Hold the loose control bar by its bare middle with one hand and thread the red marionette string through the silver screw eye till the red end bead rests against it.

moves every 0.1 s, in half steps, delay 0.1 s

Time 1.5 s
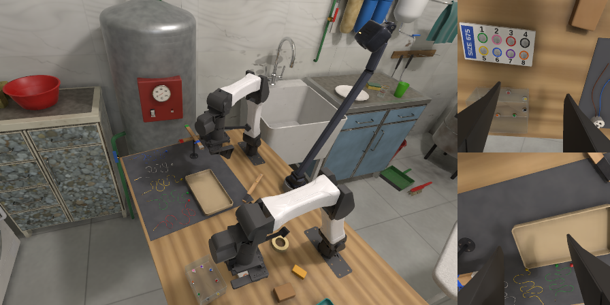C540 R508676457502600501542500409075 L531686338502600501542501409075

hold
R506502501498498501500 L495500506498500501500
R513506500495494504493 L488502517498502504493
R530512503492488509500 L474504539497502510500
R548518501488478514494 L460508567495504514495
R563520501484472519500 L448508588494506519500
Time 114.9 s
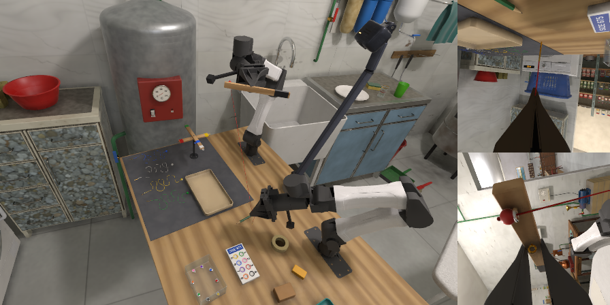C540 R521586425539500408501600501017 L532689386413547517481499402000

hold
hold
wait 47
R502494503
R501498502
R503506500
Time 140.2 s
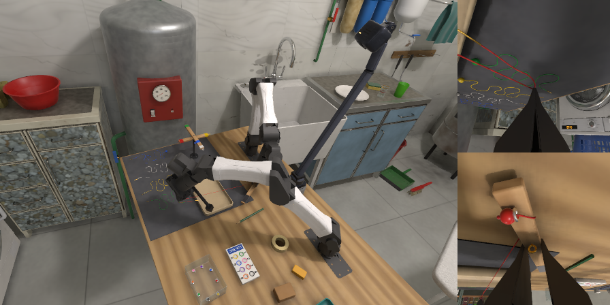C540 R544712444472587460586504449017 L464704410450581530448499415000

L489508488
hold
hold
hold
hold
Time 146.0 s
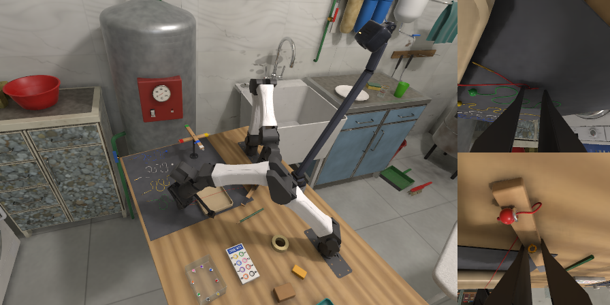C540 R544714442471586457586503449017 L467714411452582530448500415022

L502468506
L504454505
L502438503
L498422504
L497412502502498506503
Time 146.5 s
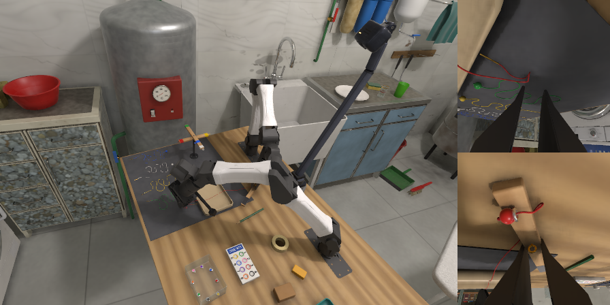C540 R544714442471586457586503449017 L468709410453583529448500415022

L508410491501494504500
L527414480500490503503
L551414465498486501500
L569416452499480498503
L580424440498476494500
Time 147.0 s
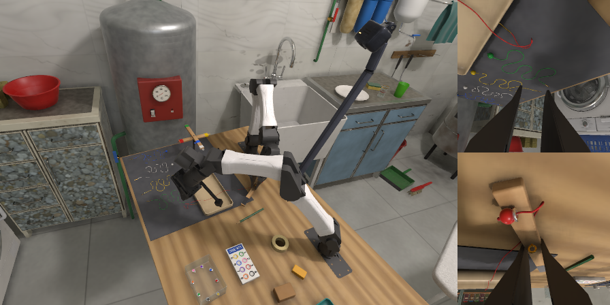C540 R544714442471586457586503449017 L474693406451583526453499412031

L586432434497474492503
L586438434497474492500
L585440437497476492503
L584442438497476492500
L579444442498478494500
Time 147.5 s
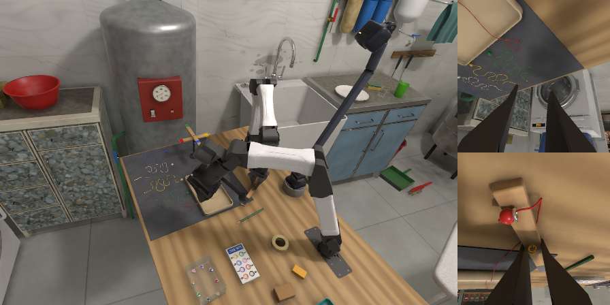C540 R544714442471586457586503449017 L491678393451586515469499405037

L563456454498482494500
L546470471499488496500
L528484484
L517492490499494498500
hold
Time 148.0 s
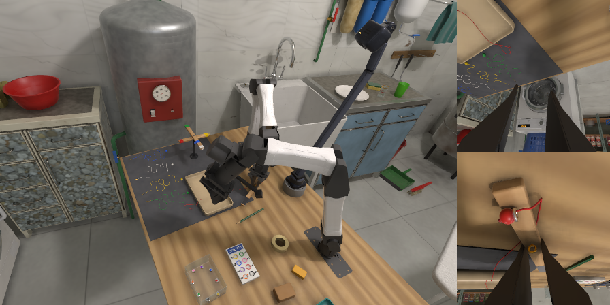C540 R544714442471585457586503449017 L501671387452587511478500402037

hold
R503518508506500498507
R502518503506500498516
R502518503
R510520497502498493500
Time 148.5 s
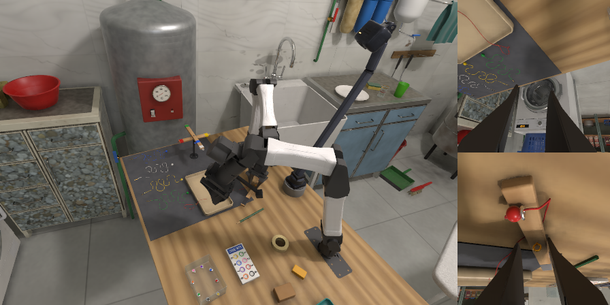C540 R543714443469585458585505448032 L502671386452587510479499402037

hold
hold
hold
hold
R512514499
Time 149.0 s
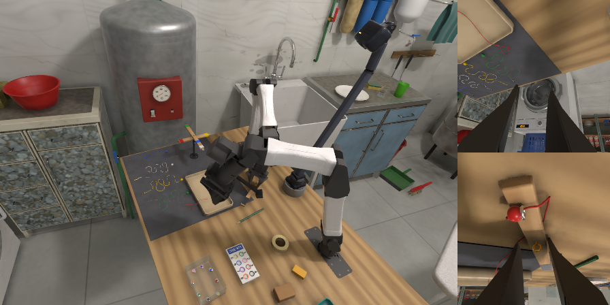C540 R543714443469585458585505448032 L502671386452587510479499402037

R512506499
R512494499
R514478499
R512464496
R510452493
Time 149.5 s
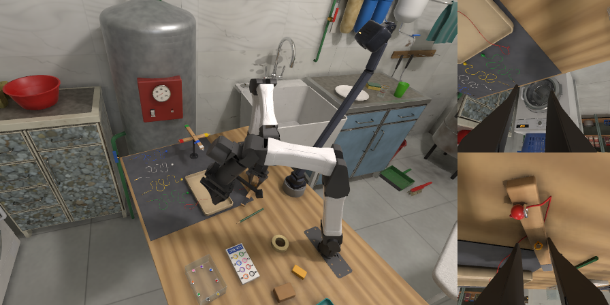C540 R543712444470587460586506449033 L502671386452587510479499402037

R508438491489494496500
R508428494484486499503
R507420500478480504500
R510414503475474506500
R512414503473470507500
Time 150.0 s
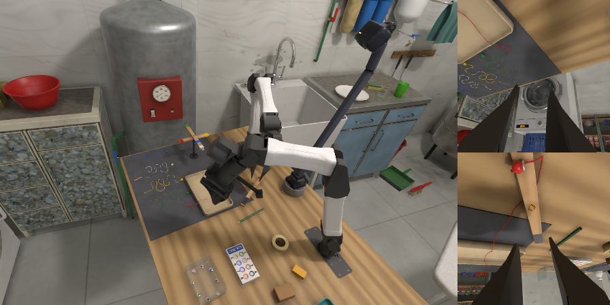C540 R544699443474582449590501456036 L502671386452587510479499402037

R512418503474472509500
R510438503480478507500
R505456504486484505500
R502472503
hold
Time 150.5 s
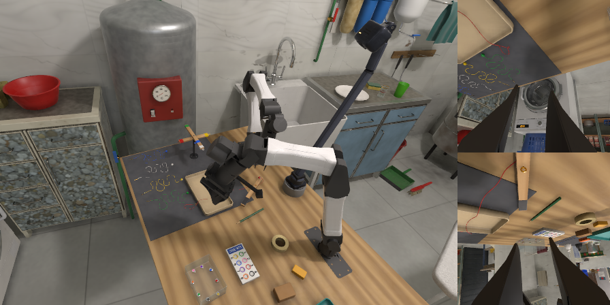C540 R546685444480572433596500471036 L502671386452587510479499402037

hold
hold
L515494484500494500500
L526496471500488497500
L541496447499480496500
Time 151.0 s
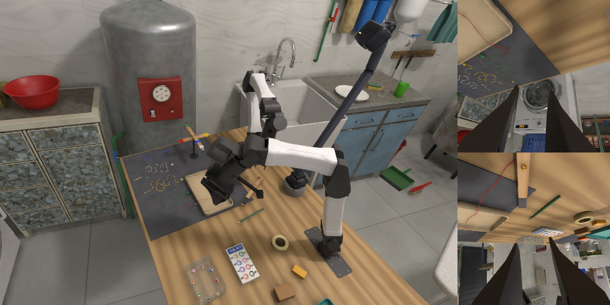C540 R546684444480571433596500471036 L503672385452587509480499402037

L551494427499472496500
L560494410500466493500
L563496404500466493500
L566502404500466493500
L564504412500468493500
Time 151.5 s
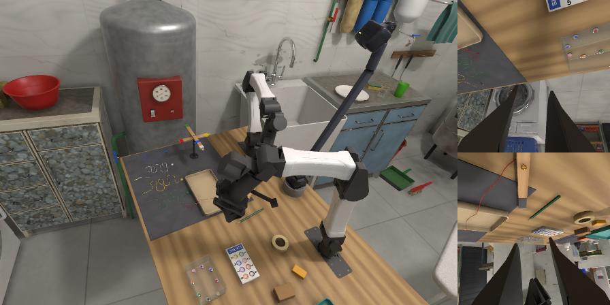C540 R546684444480571433596500471036 L513671367455589499502500400037

L554502432500474493500
L538498454501482494500
L525498477
L516500488500494497500
hold
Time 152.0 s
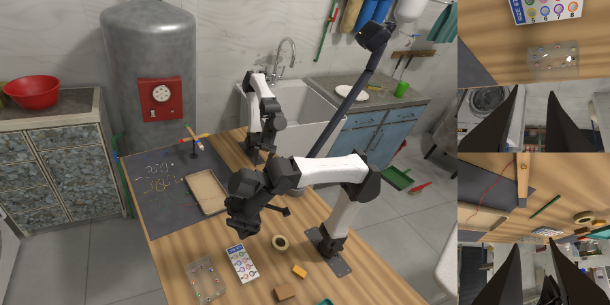C540 R546684444480571433596500471036 L521672355459591493517499401037

hold
R504492499
hold
hold
hold
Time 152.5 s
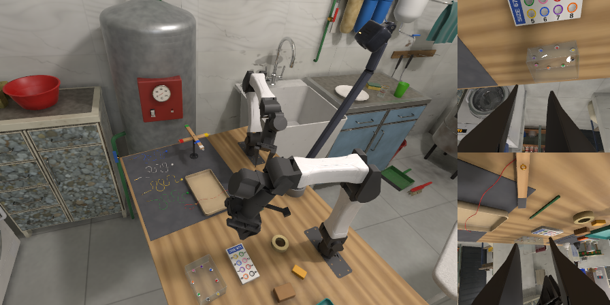C540 R546684444480571433596500472036 L521672355459591493517499401037

hold
hold
hold
hold
hold
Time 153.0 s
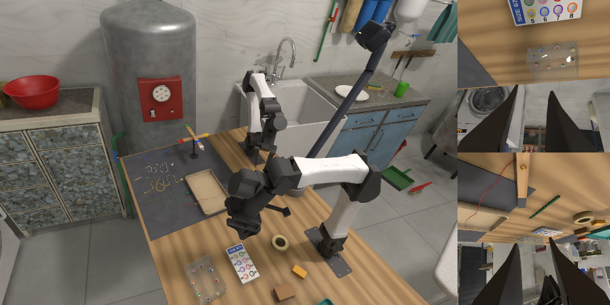C540 R546684444480571433596500472036 L521672355459591493517499401037

hold
hold
hold
hold
hold
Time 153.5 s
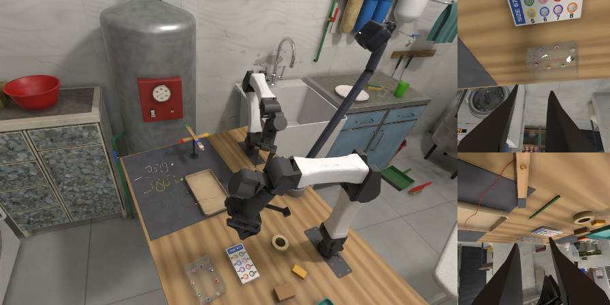C540 R546684444480571433596500472036 L521672355459591493517499401037

done
